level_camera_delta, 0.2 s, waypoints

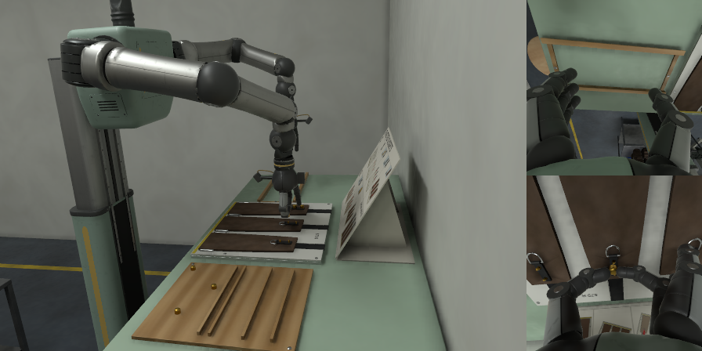R 42 462 1167, 0 100 2, 23 -3 97, 7, tips 0 -14 129, 23 91 138, 0 10 131, -23 91 138. L 75 361 1577, -1 100 -1, -22 -1 -98, 105, tips 0 62 145, 23 -60 147, 0 -61 146, -23 -61 146. Base. Camera 505, -2 28 96, 100 6 0

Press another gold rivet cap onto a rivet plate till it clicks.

R502507502500500499493t500502499i500499500m500497498r500501500 L499499498501500500501t500501500i500500500m500500500r500501501 B500499500
